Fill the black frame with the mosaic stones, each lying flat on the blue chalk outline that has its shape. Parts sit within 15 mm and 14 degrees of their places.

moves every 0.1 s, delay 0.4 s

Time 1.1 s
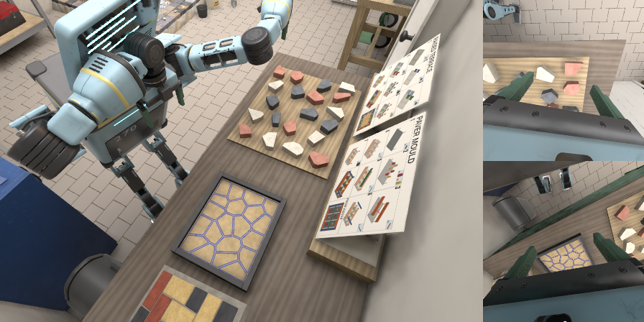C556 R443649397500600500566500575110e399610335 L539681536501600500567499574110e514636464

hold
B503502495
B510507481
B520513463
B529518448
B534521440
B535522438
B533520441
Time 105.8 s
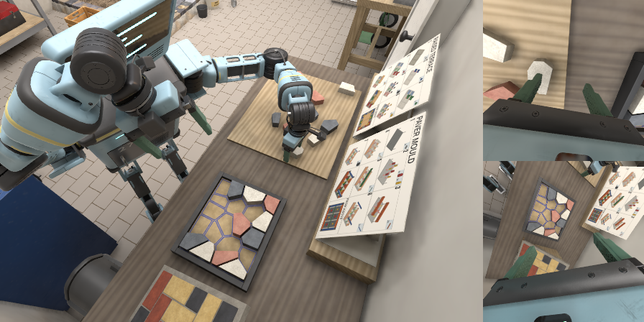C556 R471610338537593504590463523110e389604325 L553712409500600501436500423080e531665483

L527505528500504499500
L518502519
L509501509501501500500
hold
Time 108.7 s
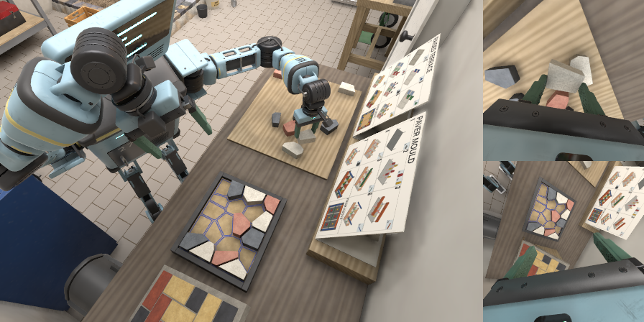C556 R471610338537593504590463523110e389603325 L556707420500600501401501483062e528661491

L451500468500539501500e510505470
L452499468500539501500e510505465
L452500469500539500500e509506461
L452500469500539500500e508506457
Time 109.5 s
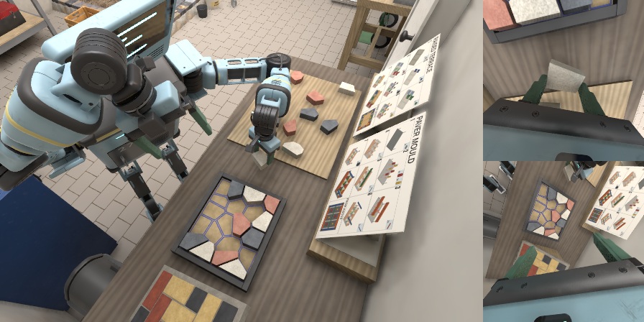C556 R471610338537593504590464523110e389603325 L514707393501600501449500586062e535665466

L461505475500532500500
L471504481500523500500
L481501487500516501500
L491500494500508501500
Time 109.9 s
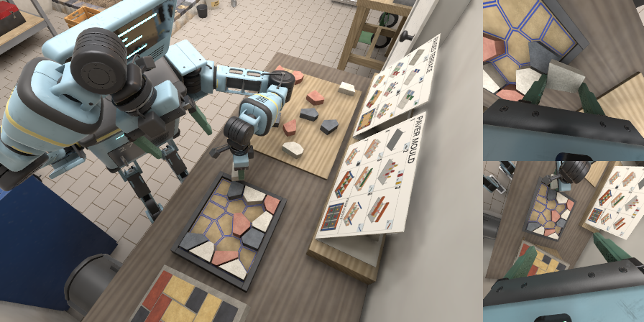C556 R471610338537593504590464523110e389604325 L494708380501600501505499600062e535668443

L497500498
hold
hold
L500503500
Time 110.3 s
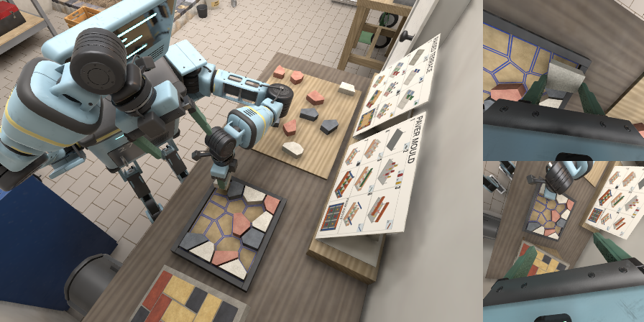C556 R471610338537593504590463523110e389604325 L484709374501600502530498595062e532670432

L500508500
L500519500
L500526500
L500521500
L500510500
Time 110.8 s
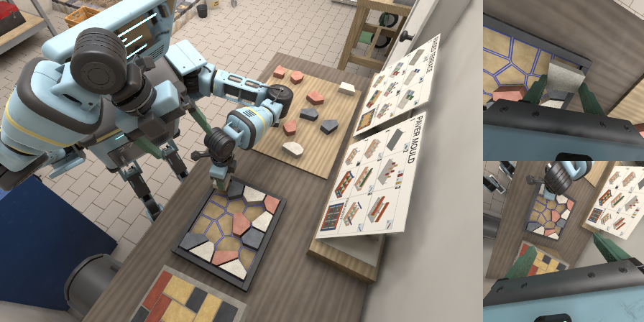C556 R471610338537593504590463523110e389604325 L484711374501600501530498595062e532671432

L500503500
hold
hold
L499501500500500500510
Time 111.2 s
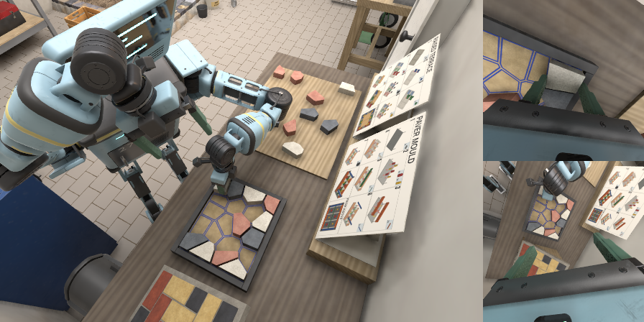C556 R471610338537593504590463523110e389604325 L484719374500600502530498595062e532675433

L499501500500500500506
hold
hold
L501498501e501495501
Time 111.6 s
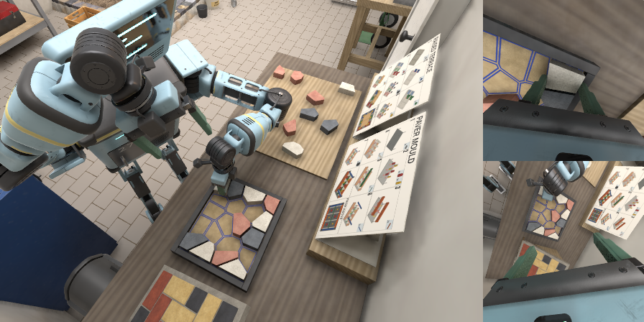C556 R471610338537593504590463523110e389604325 L484720374500600501530499595062e532676433

L502488502
L505478504500499500500
L519481513500495500500
L535489523500491500508
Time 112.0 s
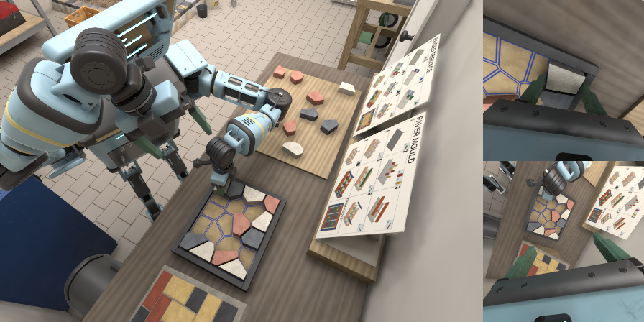C556 R471610338537593504590463523110e389604325 L484720374500600501530498595068e532675433

L545495531500489500500
L548498534500488500500
L548500534500488500500
L549500534500488500500
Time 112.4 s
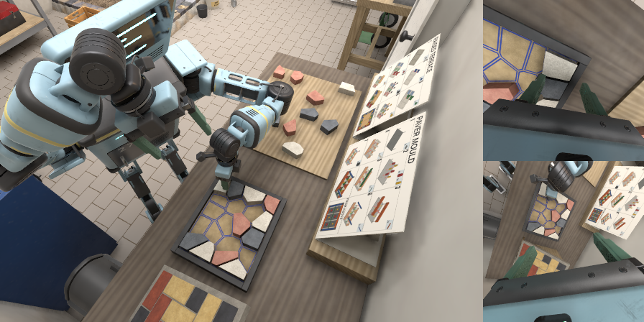C556 R471610338537593504590463523110e389604325 L490713378500600501525499597070e533671437

L550500535500487499500e492489550
L550500535500487499500e490488545
L549501534500488500500
L549500534500488500500
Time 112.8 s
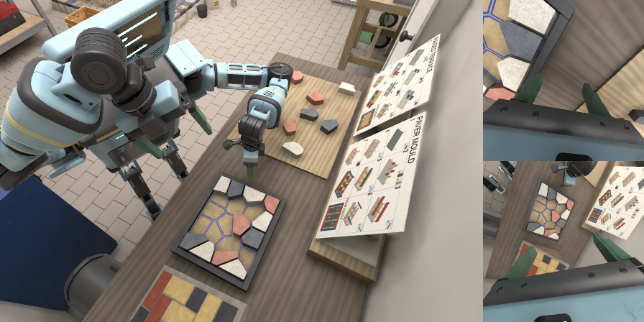C556 R471610338537593504590463523110e389604325 L511712392500600501507499600076e535669461

L550499534501488499500
L549500534501488499500
L549500535500488500500
L550500535500488500500
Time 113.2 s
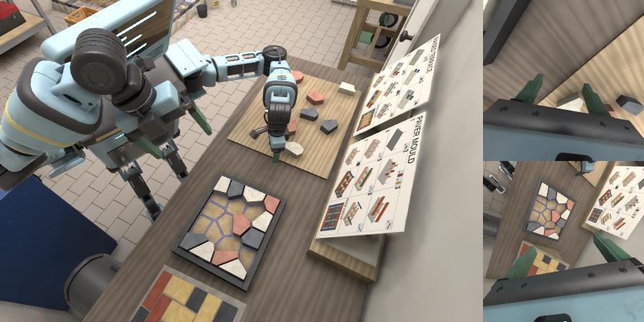C556 R471610338537593504590463523110e389604325 L533712407499600501488499599076e531665482

L550500535500487499500
L549500534500487499500
L549501534500488500500
L549502533500488500500
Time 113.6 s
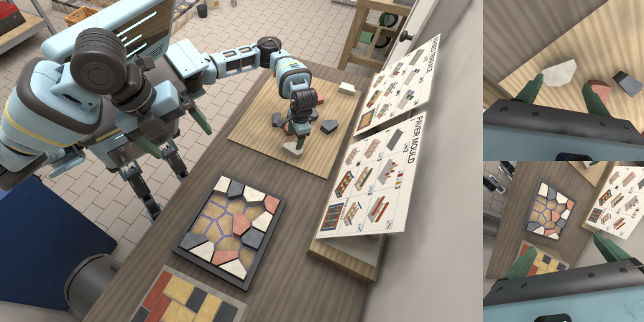C556 R471610338537593504590463523110e389603325 L554712422499600501470499595076e527662493

L545505531500489499500
L539507527501490499500
L529505520501493499500
L520503513500495500500
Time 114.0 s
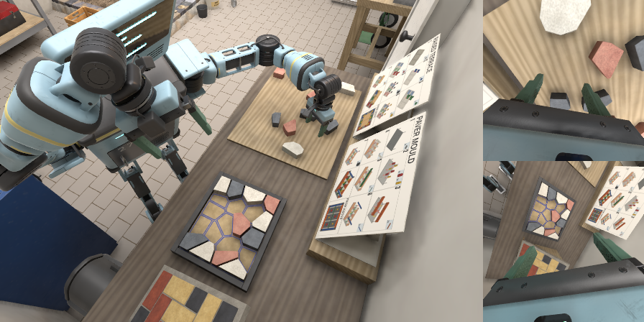C556 R471610338537593504590463523110e389603325 L579712439499600500450499587076e526662494

L511501506
hold
hold
hold
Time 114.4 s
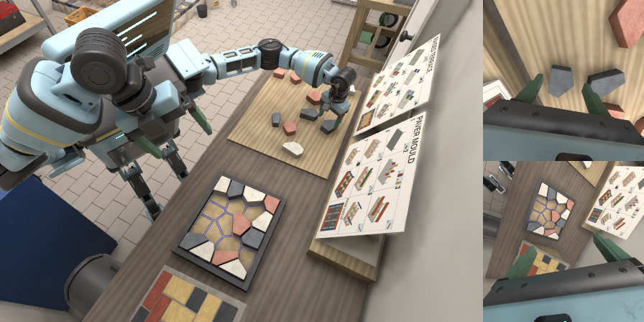C556 R471610338537593504590463523110e389603325 L592714448499600500441499581076e528663491

L499507501
L499514501
L500515501
L500511500
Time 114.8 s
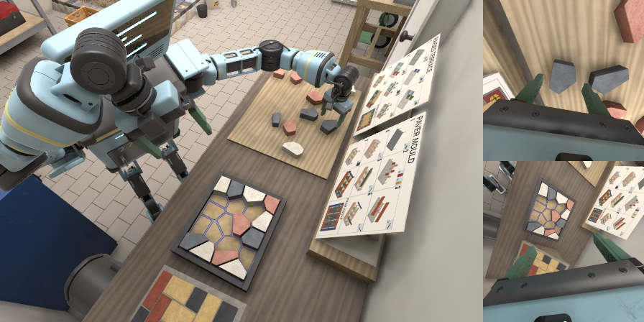C556 R471610338537593504590463523110e389603325 L593715449499600500440499580076e529663490

L500506499
L500503499500500499469
hold
L500500501500500500500
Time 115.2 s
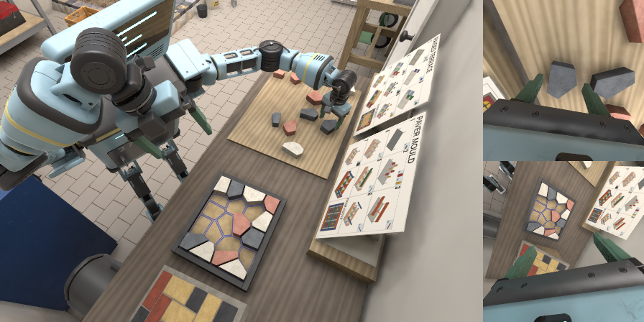C556 R471610338537593504590463523110e389603325 L593720449499600500440499580076e528664490

hold
L500498500500500500490
L500487500500500500490e501494500
L499473498
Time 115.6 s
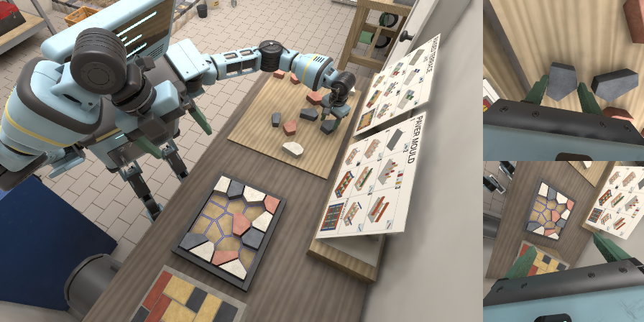C556 R471610338537593504590463523110e389603325 L593721449500600500440499580057e528665490

L492465490
L482466480
L472476467500499500500
L465489457
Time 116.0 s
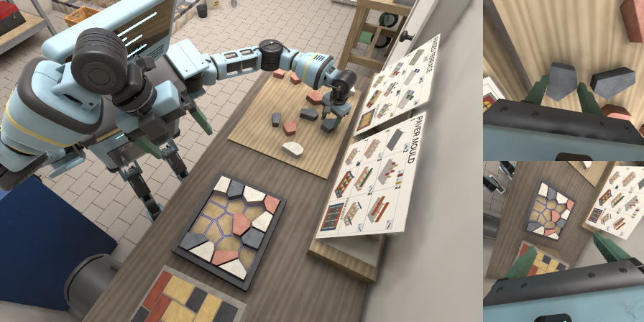C556 R471610338537593504590464523110e389604325 L593716449499600500440499580057e528663490

L461496452
L460499451
L460500451
L460500452500499500500e508501480
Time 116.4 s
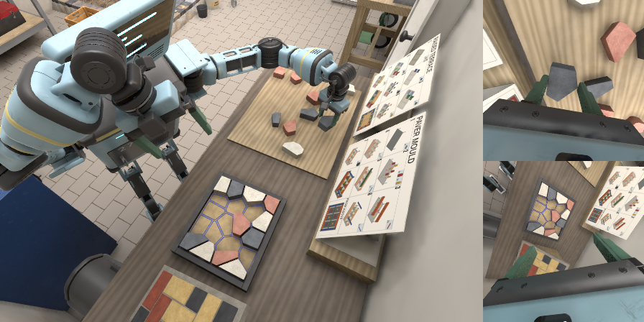C556 R471610339537593504590463523110e389603325 L584706438500600501439499580057e528661491

L460499452
L460499452
L460500452499499501500
L461500452
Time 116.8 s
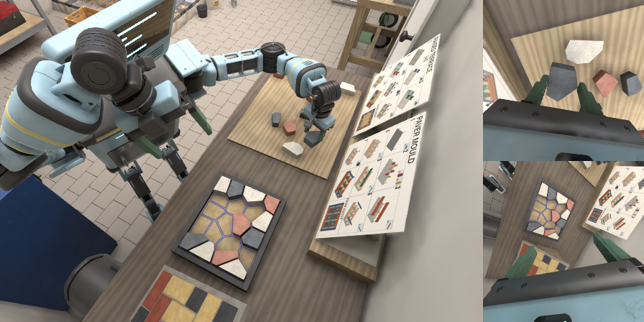C556 R471610338537593504590464523110e389603325 L566705417500600501439499579057e530663485

L461499453
L460499453500500500500
L460499452e502501453
L460500452500499500500e499500451
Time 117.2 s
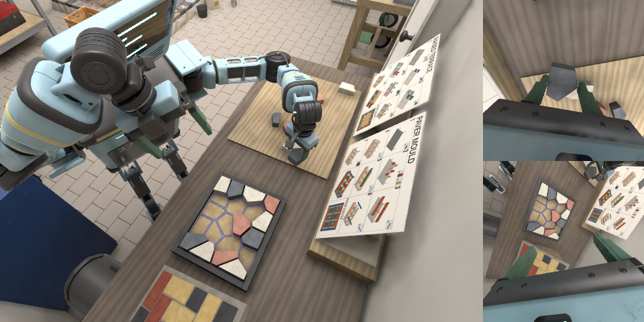C556 R471610338537593504590464523110e389604325 L547705394500600501438499578057e535665468

L461500452e496500450
L461502453
L464503457
L468505462
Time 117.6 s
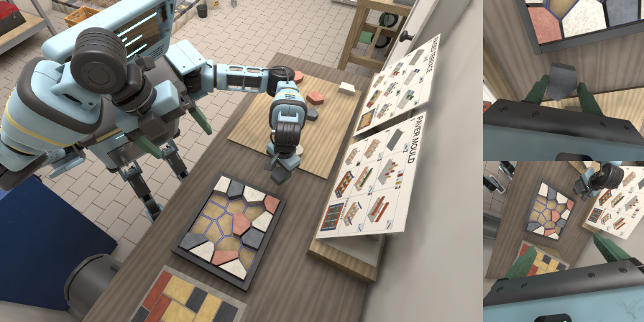C556 R471610338537593504590464523110e389603325 L529705373500600501437499578057e535666448

L476504471500499500500
L484502481
L492500490
hold
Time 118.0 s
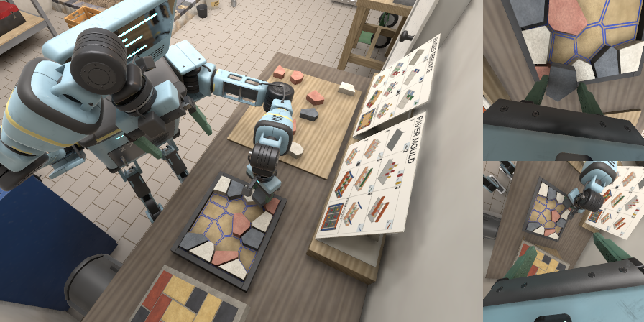C556 R471610338537593504590463523110e389604325 L513707354501600501437499578057e531667427

hold
hold
L500503500
L500508499
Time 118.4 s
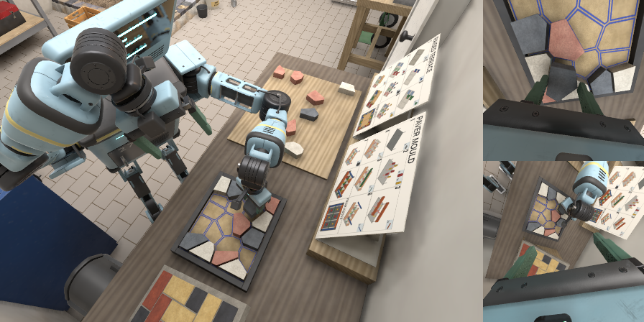C556 R471610338537593504590463523110e389604325 L508708349501600501437499577057e529668421

L500517500
L500523500
L500518501
L500509500
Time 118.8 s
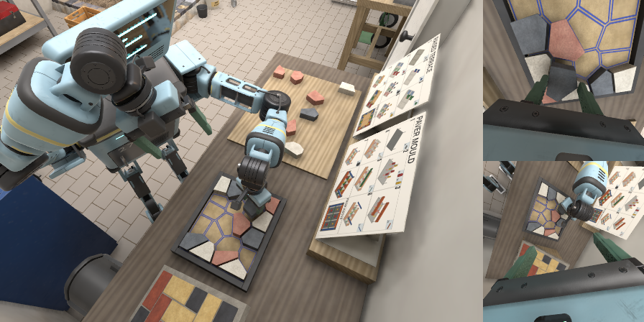C556 R471610338537593504590463523110e389604325 L509710349501600501437499577057e529669421

hold
hold
hold
L500500500
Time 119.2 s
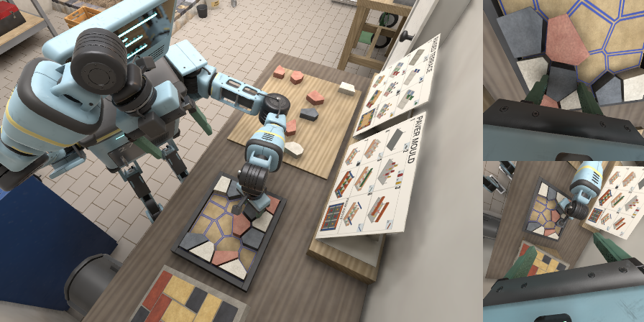C556 R471610338537593504590463523110e389604325 L509717349501600501437499577057e528672422

L500501500500501500510
L500501500500501500506
hold
hold
L500499501
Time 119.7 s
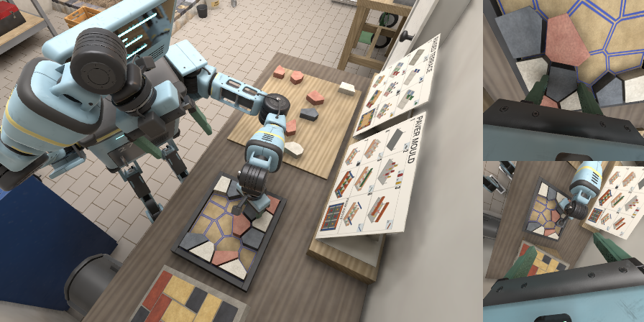C556 R471610338537593504590463523110e389604325 L509718349501600501437499577057e528672422

L502491505
L505484511
L511486525500501500500
L518493539500502500512
L522498549500502500500
